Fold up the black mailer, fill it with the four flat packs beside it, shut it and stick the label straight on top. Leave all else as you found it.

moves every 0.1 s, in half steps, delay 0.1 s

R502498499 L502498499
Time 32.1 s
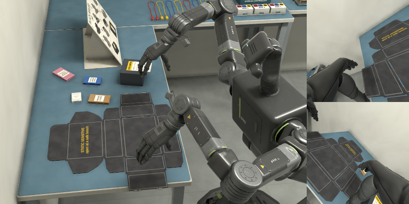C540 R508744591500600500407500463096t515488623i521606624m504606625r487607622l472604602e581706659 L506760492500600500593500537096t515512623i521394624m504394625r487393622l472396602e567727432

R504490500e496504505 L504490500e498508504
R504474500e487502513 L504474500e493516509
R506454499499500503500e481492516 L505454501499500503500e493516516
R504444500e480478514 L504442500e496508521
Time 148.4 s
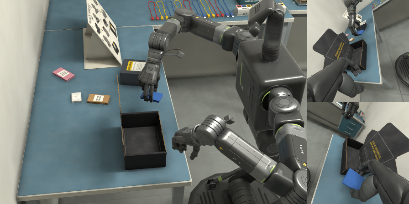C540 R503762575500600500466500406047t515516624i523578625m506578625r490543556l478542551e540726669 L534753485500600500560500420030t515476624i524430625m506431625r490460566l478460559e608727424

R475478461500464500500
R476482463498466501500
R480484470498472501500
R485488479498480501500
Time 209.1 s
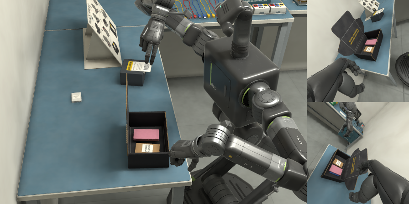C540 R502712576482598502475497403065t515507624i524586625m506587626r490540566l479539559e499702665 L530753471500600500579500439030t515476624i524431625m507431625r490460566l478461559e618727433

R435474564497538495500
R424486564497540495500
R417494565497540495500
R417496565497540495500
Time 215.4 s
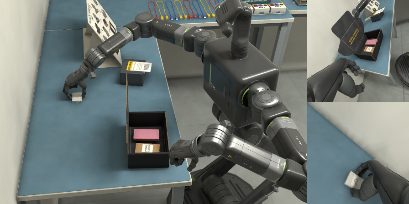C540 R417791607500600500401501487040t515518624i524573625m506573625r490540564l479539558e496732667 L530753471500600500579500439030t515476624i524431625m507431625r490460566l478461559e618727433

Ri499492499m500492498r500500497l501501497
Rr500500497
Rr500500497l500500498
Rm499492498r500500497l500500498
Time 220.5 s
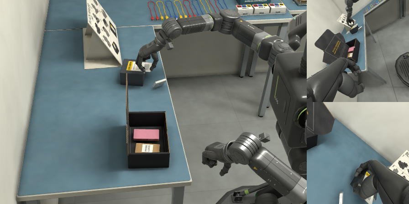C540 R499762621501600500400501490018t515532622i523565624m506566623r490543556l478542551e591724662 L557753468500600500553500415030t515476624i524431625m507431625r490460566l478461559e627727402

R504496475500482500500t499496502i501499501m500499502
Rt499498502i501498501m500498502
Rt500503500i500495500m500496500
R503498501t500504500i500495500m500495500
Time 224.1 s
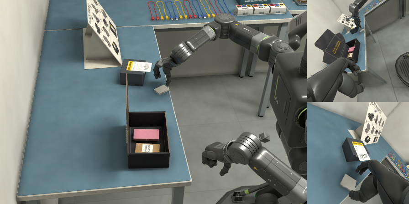C540 R517777622500600499441501580058t515511625i524583626m506583625r490540566l479539560e587727659 L557752468500600500553500415030t515476624i524431625m507431625r490460566l478461559e627727402

R499524503500502500500i500502500m500502500
R499538505
R499544505500502500500
R499544505
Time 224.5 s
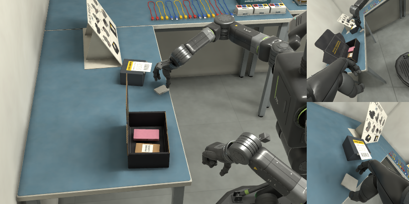C540 R516782622500600499441501581061t515509625i524585626m506585625r490540566l479539560e587729659 L557753468500600500553500415030t515476624i524431625m507431625r490460566l478461559e627727402

R499540503
R501530502
R503520501
R502510499
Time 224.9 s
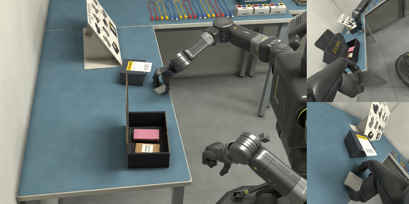C540 R516790623500600499442501581061t515509625i524585626m506585625r490540566l479539560e587732659 L557753468500600500553500415030t515476624i524431625m507431625r490460566l478461559e627727402

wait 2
Rt500502499i500499499m500497500
Rt500504500i500496500m500495500
Rt500504500i500495500
Rt500505500i500495500
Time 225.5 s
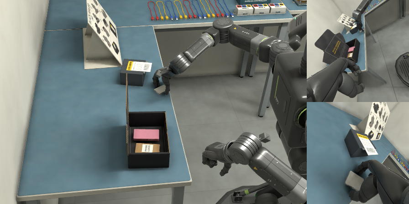C540 R516791623500600500442500581059t515510624i524584625m506585625r490540566l479539560e586733659 L557753468500600500553500415030t515476624i524431625m507431625r490460566l478461559e627727402

Ri500495500m500495500
Ri500495500m500495500
Rt500504500i500495500
Rt500504500i500495500m500495500
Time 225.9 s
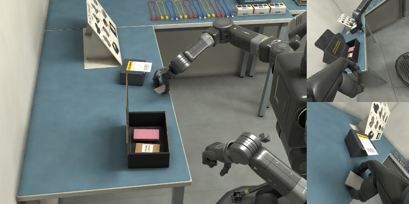C540 R516791623500600500442500581051t515515624i524579626m506581625r490540566l479539560e586733659 L557753468500600500553500415030t515476624i524431625m507431625r490460566l478461559e627727402

Rt500504500i500495500m500495500
Rt500504500i500495500m501495500
R503502501t500504500i500494500m501495500
Rt500504500m500495500
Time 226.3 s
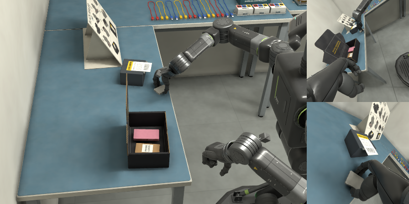C540 R516791623500600500442500581044t515518624i524577626m506576625r490540566l479539560e586733659 L557753468500600500553500415030t515476624i524431625m507431625r490460566l478461559e627727402

Rt500499500i499493500m499500500
Ri499493500m500501500
Ri499492500
Ri500491499
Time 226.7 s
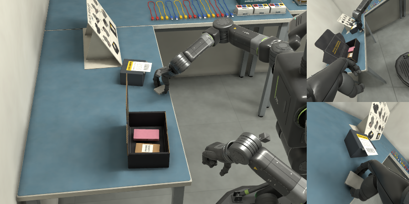C540 R516791623499600500442500581043t515517625i524575626m506576626r490540566l479539560e587733659 L557753468500600500553500415030t515476624i524431625m507431625r490460566l478461559e627727402

Ri500490499
Rt500504499i499494498m500498499
Rt500509499i499493498m500496499r500500498l500500498
Rt501512498i499493498m500495499r500500497
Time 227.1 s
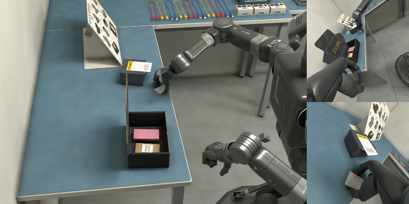C540 R516791623499600500442500581042t515517624i524572626m507575625r490540566l479539560e587733659 L557753468500600500553500415030t515476624i524431625m507431625r490460566l478461559e627727402

Rt501510499i499492499l501500497
Rr500500497
Rr500500497l501500497
Rr500500497
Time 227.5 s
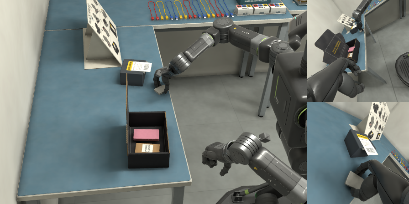C540 R516791623500600500442500581040t515519624i524573626m507574625r490540563l479540557e587733659 L557752468500600500553500415030t515476624i524431625m507431625r490460566l478461559e627727402

hold
Ri499491498r500500497l500500498
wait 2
R502506499t502509499r499501498l500501498
R502510499
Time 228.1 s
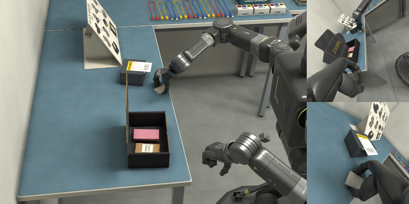C540 R516791623500600500442500581040t515518624i524573626m507574625r491540559l479540553e587733659 L557753468500600500553500415030t515476624i524431625m507431625r490460566l478461559e627727402

R503510498
R501508495
R496498474r500501499l500501499
R491488450e469496474
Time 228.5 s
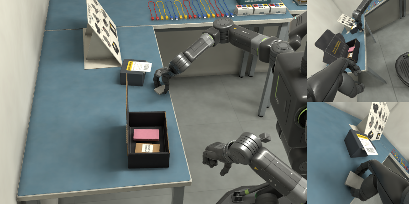C540 R516791623499600500442500581040t515519624i524573626m507574625r490540557l479541552e586733659 L558752468500600500553500415030t515476624i524431625m507431625r490460566l478461559e627727402

R481474437499490498500e463488468
R474466441500478500500i499492499r500502499e467482471
R472466452500468500500e480486482
R470470462500462500500e489490490
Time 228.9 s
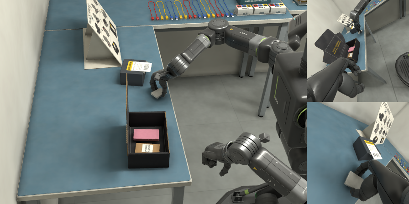C540 R512787611500600500434501575040t516518625i524572626m507574625r490542556l478542551e580731653 L557753467500600500553500415030t515476624i524431625m507431625r490460566l478461559e627727402

R469470467498460501500e494488494
R469472467501458502500
R473470470501458502500
R478468471501458502500
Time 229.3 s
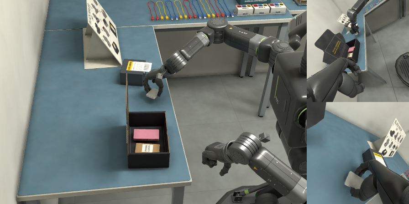C540 R505781604500600500416500554040t516518625i524572626m507574625r490543556l478542551e578729651 L557753468500600500553500415030t515476624i524431625m507431625r490460566l478461559e627727402

R487470478498460501500
R492474482498460501500
R496476486498460501500
R498474485500460500500
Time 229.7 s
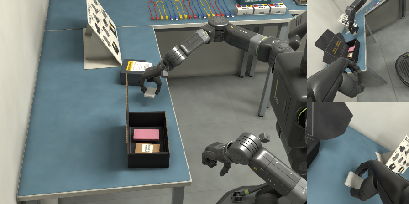C540 R502776600500600500404500529040t516518625i524572626m507574625r490543556l478542551e579727652 L557753468500600500553500415030t515476624i524431625m507431625r490460566l478461559e627727402

R500472484500460500500
R503472485500458500500e512486512
R503472485498458501500
R503472485498460501500
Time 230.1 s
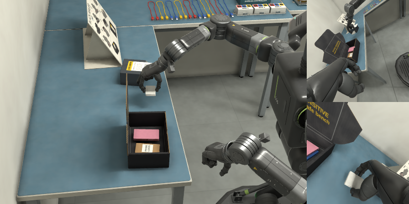C540 R502771596500600500400500501040t516518625i524572626m507574625r490543556l478542551e581726654 L557753468500600500553500415030t515476624i524431625m507431625r490460566l478461559e627727402

R503472485498460501500
R504472486500460500500
R503474485500458500500
R503474485500458500500
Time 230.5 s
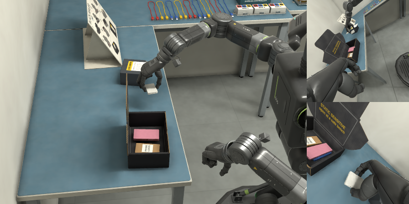C540 R502766593500600500404500473040t516518625i524572626m507574625r490543556l478542551e582724655 L557752468500600500553500415030t515476624i524431625m507431625r490460566l478461559e627727402

R503476482500458500500
R503478482500460500500
R501480478500460500500
R502480476500460500500e484494484
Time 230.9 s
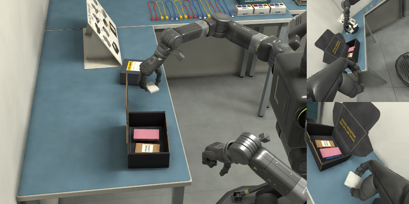C540 R502761590500600500415500447040t516518625i524572626m507574625r490543556l478542551e581724654 L557753468500600500553500415030t515476624i524431625m507431625r490460566l478461559e627727402

R502482468500458500500e483494482
R504484463500458500500
R502488457500458500500
R502490457498460501500
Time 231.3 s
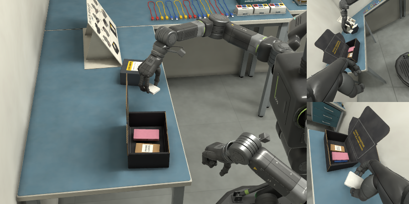C540 R503758583500600500434500425040t516518625i524572626m507574625r490543556l478542551e577723651 L557753468500600500553500415030t515476624i524431625m507431625r490460566l478461559e627727402

R504494456498460501500
R504494456500460500500
R503492454500460500500
R503494454500458500500
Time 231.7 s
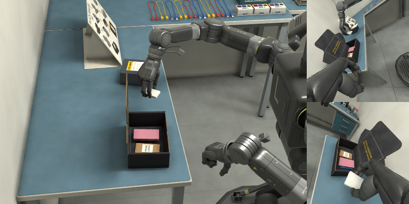C540 R503757574500600500457500410040t516518625i524572626m507574625r490543556l478542551e571725644 L557753468500600500553500415030t515476624i524431625m507431625r490460566l478461559e627727402

R503496454500458500500
R502500448500462500500
R499508427501472502500e468498438
R496514403501482502500e465498425
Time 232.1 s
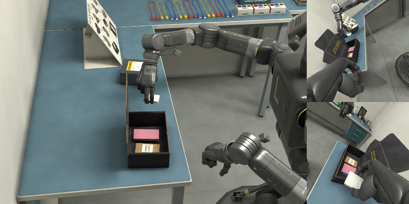C540 R503757565500600500480500402040t516518625i524572626m507574625r490543556l478542551e565725634 L557753468500600500553500415030t515476624i524431625m507431625r490460566l478461559e627727402

R494520387500488500500e466500415
R495524385500490500500
R494524387498490501500
R494530392499490503500
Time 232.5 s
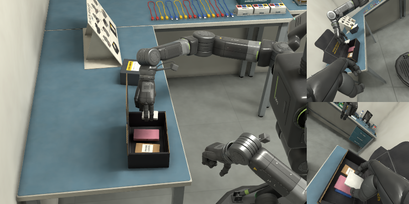C540 R501761544500600500491500400040t516518625i524572626m507574625r490543556l478542551e558725618 L557753467500600500553500415030t515476624i524431625m507431625r490460566l478461559e627727402

R495552412498492501500
R496576435500494500500
R498588469500496500500e500538461
R501580490
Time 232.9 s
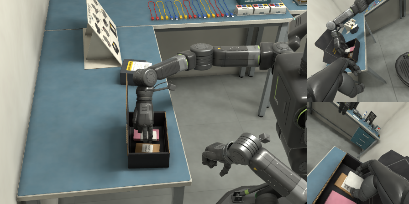C540 R500772525501600500497500400040t516518625i524572626m507574625r490543556l478542551e555731600 L557753467500600500553500415030t515476624i524431625m507431625r490460566l478461559e627727402

R501564502
R502548503t500507499i499495499
R502524503t500502500i500498500m500499500
R503508501t500499500i500501500m500501500
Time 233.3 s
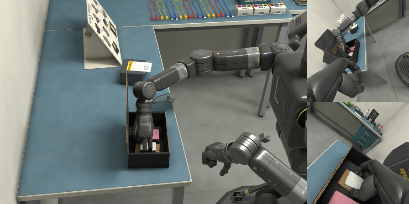C540 R500786524500600500498500400040t515518625i524572626m507574625r490543556l478542551e556737598 L557753468500600500553500415030t515476624i524431625m507431625r490460566l478461559e627727402

Rt500499500m500502500
Rt500498500i500502500m500503500
R502498503t500498500i500503500m500503500
Rt500495500i500507500m500505500r500499501l500499501
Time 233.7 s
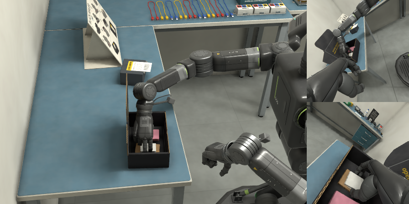C540 R500787524500600500498500400045t515515625i524574626m507576625r490543556l478542551e556738598 L557753467500600500553500415030t515476624i524431625m507431625r490460566l478461559e627727402

Rt500495500i500509499m500506500r500499502l500500503
Rt500497500r500498506l500499503
Ri499503499r500499504l501498506
Rr500497504
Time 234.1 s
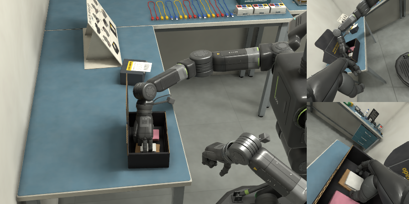C540 R500787524500600500498500400056t515511625i524583625m507582625r490541560l478541554e556738598 L557753467500600500553500415030t515476624i524431625m507431625r490460566l478461559e627727402

Rr500498503l500500503
Rr500499503l500500502
hold
hold
Rr500501501l501500501
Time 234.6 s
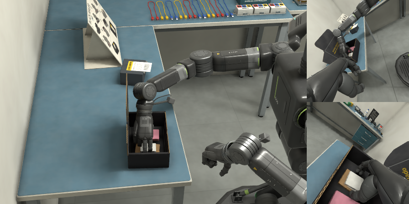C540 R500787524500600500498500400057t515511625i523583625m507582625r490540565l479539559e556738598 L557753467500600500553500415030t515476624i524431625m507431625r490460566l478461559e627727402

Rr500501501
R502498503r500501501
Rr500500501
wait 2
R502472503 L486486520501494502500t500501500i499499500m499499500
R503442505 L468472537502486503500
R502410515 L447458557503480505500
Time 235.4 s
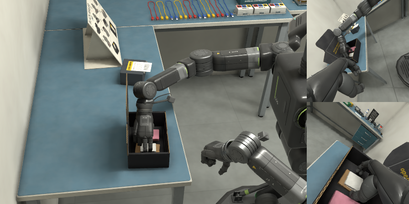C540 R500784524500600500498500400057t515511625i523583625m507582625r490540566l479539560e556737598 L555751469499600501555501417031t515476624i524430625m506430625r490460566l478461559e626727402

R504400526498502501500t500502500i500497500m500497500e496448525 L437450567503476505500
R504408539496514500500t500503500i500498500m500499500 L433448575504474507500
R507430552493528500500t500507499i500496500m499497499r500501498l500500498 L434446576504472507500
R507448563490536499500t500501500i500499500m499500500r500500501l500499500 L434446576504474507500
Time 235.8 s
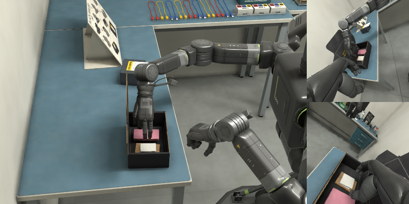C540 R500766530500600499492499400053t515513625i523581625m507581625r490540566l479539560e556728605 L543742482496600503568505427032t515476624i523430625m506430625r490460566l478461559e608727408

R507456570489538497500t500504500i500497500m500497500r500501500l500500499 L434446576505474509500
R508462577489538497500t500498500i500500501m500499500r500500501l500500501 L433448575505472509500e419468559
R509464578489538497500t500499500m500499500 L433448572507472508500
R509464583490538499500i500501500e540484588 L433446575506472506500
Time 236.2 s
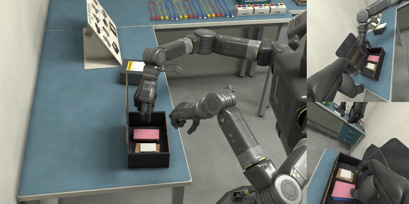C540 R501759541500600492469493405048t515516624i523578625m506579625r490540565l479539559e560726623 L530733495491600505579510439032t515476624i523430625m506430625r490460566l478461559e590723419

R509466583490538499500e544482583 L434448574504474507500
R508466581490540499500 L442452567504476507500
R508466581489540497500 L451460554503480505500
R508466581489538497500 L463468540503484505500
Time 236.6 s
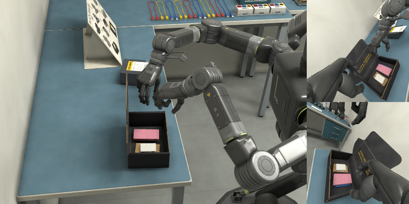C540 R502752559497599485442486420050t515514624i523579625m506579625r490540566l479539559e569723640 L516722511487599506589515456032t515476624i523430625m506430625r490460566l478461559e577715433

R508466581490538499500 L472476528502488503500
R509466578490538499500 L488488514
R510466576490538499500 L498494504501498502500
R507470568492534498500e545488541
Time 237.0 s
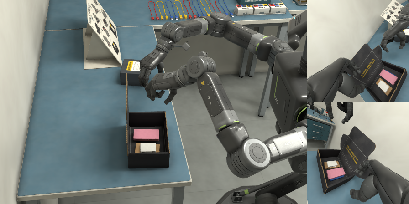C540 R504745576493597478423481439050t515514624i523579625m506579625r490540566l479539559e579722652 L510719517485599506591516463032t515476624i523430625m506430625r490460566l478461559e572712441

R507474559495528499500e537486532 L502498496
R506480545495522499500
R505484532497516499500
R505490516
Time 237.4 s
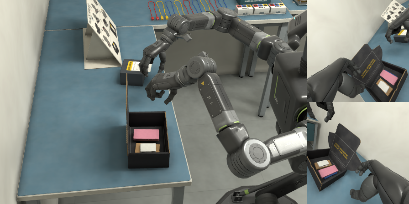C540 R504741586490596476413479454050t515514624i523579625m506579625r490540566l479539559e587720659 L510719516484599507591517463032t515476624i523430625m506430625r490460566l478461559e572712441

R502494503500504500500
hold
R501498497500500500500
R503498498
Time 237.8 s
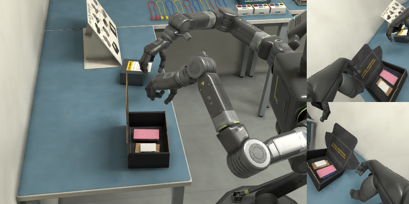C540 R504740588489596475412479458050t515514624i523579625m506579625r490540566l479539559e588720660 L510719516484599507591517463032t515476624i523430625m506430625r490460566l478461559e572712441

hold
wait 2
R502498496 L504498495
hold
hold
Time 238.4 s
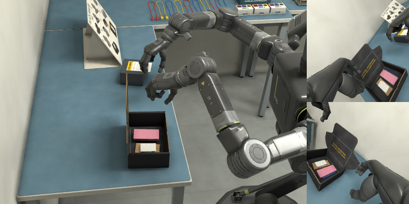C540 R505740588489596475412479458050t515514624i523579625m506579625r490540566l479539559e588720660 L511719516484599507591517463032t515476624i523430625m506430625r490460566l478461559e572712441

hold
R482510497497506499500 L488488514500490500500
R459522497496514498500 L472478531499480498500
R434538499494522497500 L454468548498470497500
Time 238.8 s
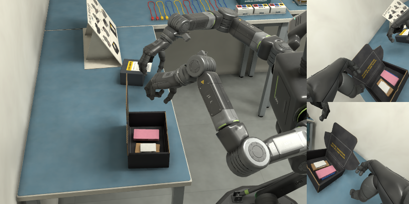C540 R504741587489596475411479459050t515514624i523579625m506579625r490540566l479539559e588720660 L510718517484599506592517465032t515476624i523430625m506430625r490460566l478461559e571711442

R422546502492526498500 L440466556498464497500
R424546501492526498500 L427466557499462498500e473450616
R434536499493522500500 L418476553500464500500e481454621
R451526496496518500500 L413500542500468500500
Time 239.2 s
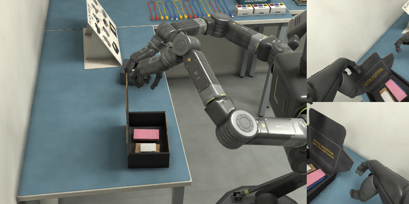C540 R489750588487595472405480475050t515514624i523579625m506579625r490540566l479539559e580723654 L498712527486599502598514486032t515476624i523430625m506430625r490460566l478461559e565703461

R467518496498512501500 L417528533501474502500
R485508497500506500500 L445556516501484502500
R495500499 L475572505
R501496497 L496566498
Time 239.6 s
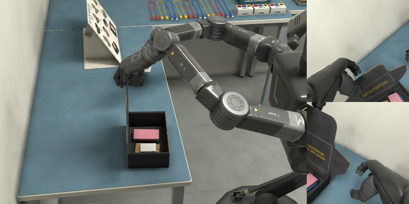C540 R481755588486595471403480484050t515514624i523579625m506579625r490540566l479539559e576725650 L482719535487599499599513504032t515476624i523430625m506430625r490460566l478461559e563701480

L502550496
L502524496
hold
L502508499t500496500i500504500m500505500
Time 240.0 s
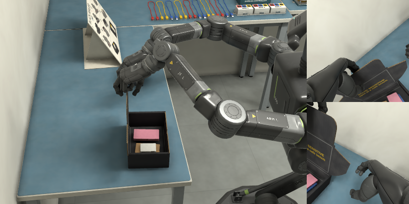C540 R481754587485595471403480484050t515514624i523579625m506579625r490540566l479539559e576725650 L482726534486599499599514504032t515476624i523430625m506430625r490460565l478461559e561707477

hold
Lt500496500i500504500m500505500
Lt500496500i500505500m500505500
Lm500505500
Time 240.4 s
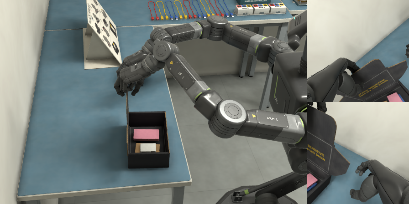C540 R481754587485595471403480484050t515514624i523579625m506579625r490540566l479539559e576725649 L482726534485599499599515504023t515472624i523434625m506435625r490460565l478461559e561707477

Lt500497500i500505500m500505500
Lt500497500i500505500m500505500
Lt500496500i500505500m500505500
Li500505500m500505500
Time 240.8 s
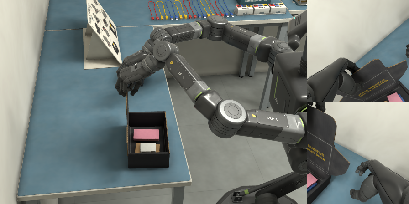C540 R481754587485595471403480484050t515514624i523579625m506579625r490540566l479539559e576725649 L482726534485599499599515504013t515469624i523440625m506441625r490460565l478461559e561707477

Lt500496500i500505500m500505500
Lt500496500i500505500m500500499
Lt500496500i500501500
Lt499496500
